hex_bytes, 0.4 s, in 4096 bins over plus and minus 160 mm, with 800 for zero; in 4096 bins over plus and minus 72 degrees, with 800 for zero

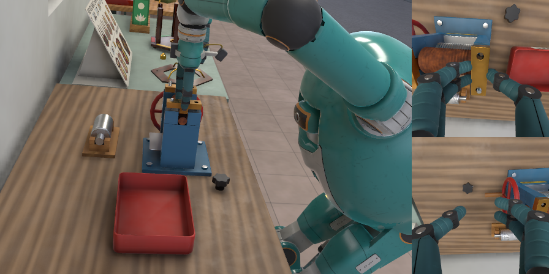R 21 365 1256, -1 100 -1, 11 0 -99, 42, tips 0 -30 145, 12 29 147, -12 29 147. L 0 404 1007, 0 100 3, 11 3 -99, 18, tips 0 16 145, 12 -18 146, -12 -18 147. Base. Camera 590, 5 44 90, 99 -12 0

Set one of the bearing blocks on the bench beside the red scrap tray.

7FF80E7F280180080CAA68008008008008008008008008007FF7F86A9800800800F9E8008008008008007F28007FF7F2800800800
